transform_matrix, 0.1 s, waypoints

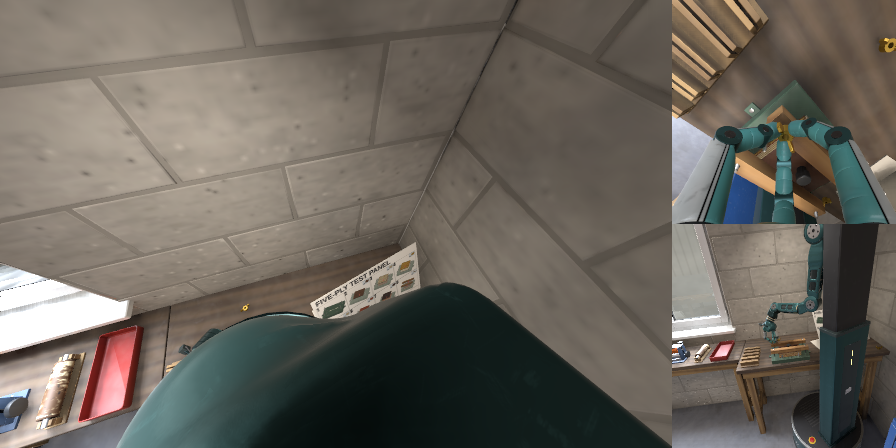R 334 206 102, -1 -6 -100, -12 -99 6, 11, tips 0 -12 150, 13 7 151, -13 8 151. Base. Camera 83 -47 968, 41 -36 -83, -66 -75 0
matrix: 0.993 -0.116 -0.007 0.334 -0.117 -0.991 -0.059 0.206 0.000 0.060 -0.998 0.102; gripper: 0.011; thumb: 0.000 -0.012 0.150; index: 0.013 0.007 0.151; middle: -0.013 0.008 0.151
base: 0.000 0.000 0.000

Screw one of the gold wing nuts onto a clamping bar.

matrix: 0.994 -0.110 -0.004 0.334 -0.110 -0.992 -0.063 0.204 0.003 0.063 -0.998 0.104; gripper: 0.000; thumb: 0.000 -0.008 0.148; index: 0.004 0.003 0.147; middle: -0.004 0.005 0.147
